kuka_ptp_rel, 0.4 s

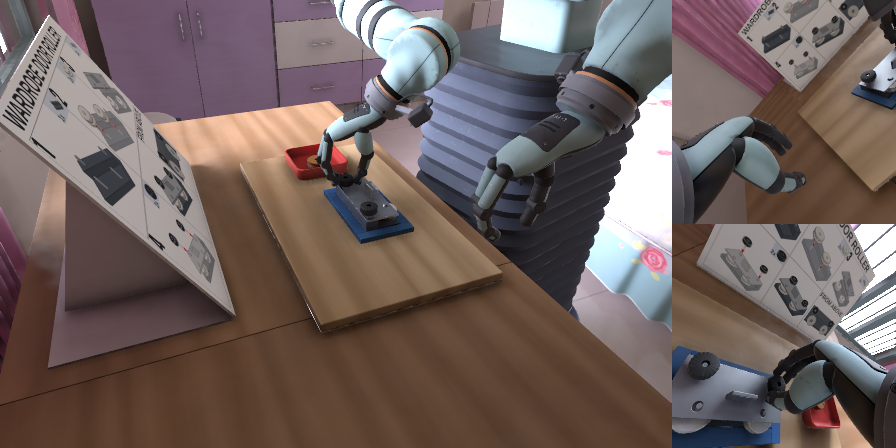R joints 68 2 -74 68 71 -127 163, 478 56 58, 0 0 -100, 76 -65 0, 19, tips 12 24 104, 21 55 105, 5 56 105. L joints 47 86 -63 115 61 -45 61, 473 335 129, 0 0 -100, -98 21 0, 33, tips 13 -16 105, 20 -62 105, 5 -62 105. Torso joints 254. Base. Camera 838 569 392, -46 -69 -55, -83 56 0

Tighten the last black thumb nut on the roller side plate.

R: PTP_REL {A1 3.64, A2 16.32, A3 -10.53, A4 19.45, A5 -17.18, A6 38.43, A7 -45.31}
R: GRIP(30.3)
R: SET_thumb({thumb_x 0.6, thumb_y -5.5, thumb_z 0.5})
R: SET_index({index_x 0.3, index_y 5.3, index_z 0.3})
R: SET_middle({middle_x 0.0, middle_y 6.0, middle_z -0.4})
L: PTP_REL {A1 -0.03, A2 0.02, A3 -0.01, A4 -0.06, A5 0.02, A6 0.12, A7 -0.10}
L: GRIP(33.4)
